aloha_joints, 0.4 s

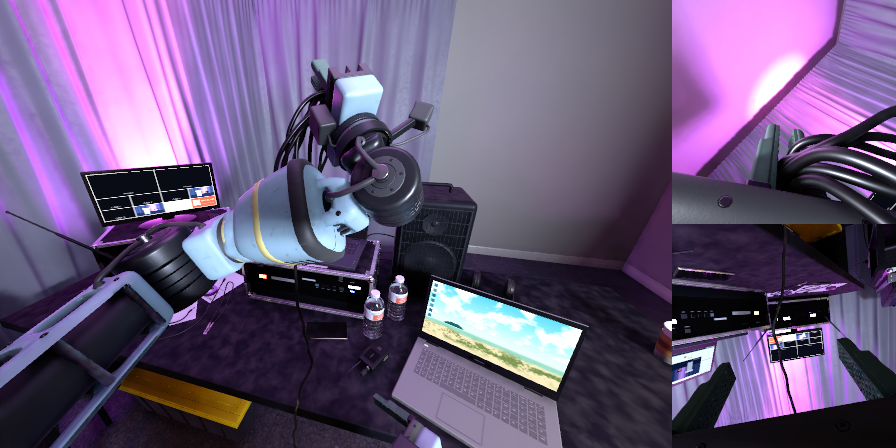R joints 13 10 -31 121 -139 45 144, 394 41 201, 51 82 -25, -86 50 -10, 99. L joints 108 15 -68 100 -44 -104 -31, 517 143 762, 57 54 62, 58 27 -77, 11. Torso joints 491. Head 14 23. Camera 138 23 701, 89 23 -39, 25 -97 0
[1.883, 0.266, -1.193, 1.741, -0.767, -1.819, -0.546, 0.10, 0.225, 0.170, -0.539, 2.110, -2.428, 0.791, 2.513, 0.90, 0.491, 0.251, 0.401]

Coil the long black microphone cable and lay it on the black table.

[1.882, 0.270, -1.193, 1.741, -0.765, -1.817, -0.549, 0.00, 0.268, 0.101, -0.547, 2.067, -2.494, 0.843, 2.541, 0.83, 0.491, 0.254, 0.401]
